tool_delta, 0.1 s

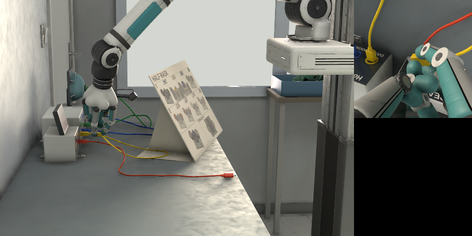R -247 430 1763, -17 95 27, -66 10 -74, 27, tips 0 32 90, 20 -8 151, 11 19 151, 8 -8 129, 18 4 106. Base. Camera 515, 0 22 98, 100 -1 0

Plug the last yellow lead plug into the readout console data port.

R494494503502501507499t500496510i496510497m501489497r504492490l503503490
